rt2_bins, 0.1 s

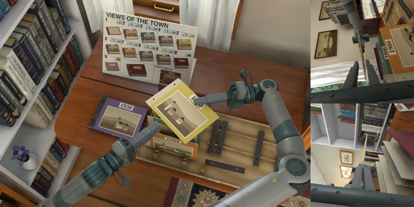R 501 -498 260, 17 98 0, 0 0 -100, 4. L 457 -324 261, 36 -93 0, 1 0 -100, 24. Base. Camera -27 -204 1305, 48 -12 -87, -32 -94 -4

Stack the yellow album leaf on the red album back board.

0 128 128 128 128 128 128 255 128 127 128 128 128 128 207 128 128 128
